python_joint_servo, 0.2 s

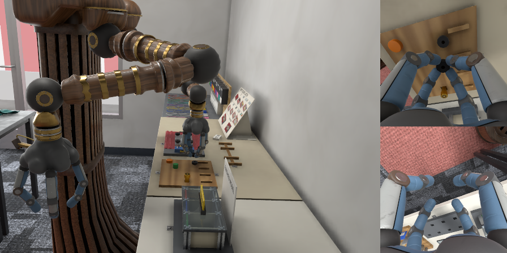R joints 37 87 103 122 100 81 0, 48 -720 199, 0 0 -100, 94 34 0, 60, tips 0 -40 179, 40 0 179, 0 40 179, -40 0 179. L joints 27 55 -100 119 -125 99 123, 446 -47 87, 0 -1 -100, 86 52 0, 22, tips 0 20 179, 22 0 178, 1 -22 178, -20 -1 179. Torso joints 464. Base. Camera 349 -1459 644, 5 96 -29, 100 -3 5
right.servo_j([0.648, 1.512, 1.799, 2.128, 1.745, 1.415, -0.006])
right.gripper.move(0.060)
right.move_thumb(0.000, -0.040, 0.179)
right.move_index(0.040, 0.000, 0.179)
right.move_middle(0.000, 0.040, 0.179)
right.move_ring(-0.040, 0.000, 0.179)
left.servo_j([0.472, 0.959, -1.737, 2.075, -2.190, 1.722, 2.149])
left.gripper.move(0.022)
left.move_thumb(0.000, 0.020, 0.179)
left.move_index(0.022, 0.000, 0.178)
left.move_middle(0.001, -0.022, 0.178)
left.move_ring(-0.020, -0.001, 0.179)
torso.move(0.464)
base.move(0.000, 0.000, 0.000)

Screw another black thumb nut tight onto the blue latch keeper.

right.move_thumb(0.000, -0.039, 0.179)
left.servo_j([0.596, 0.990, -1.788, 2.147, -2.166, 1.718, 2.335])
left.gripper.move(0.008)
left.move_thumb(0.000, 0.006, 0.172)
left.move_index(0.002, -0.002, 0.166)
left.move_middle(-0.001, -0.002, 0.167)
left.move_ring(0.000, 0.000, 0.167)
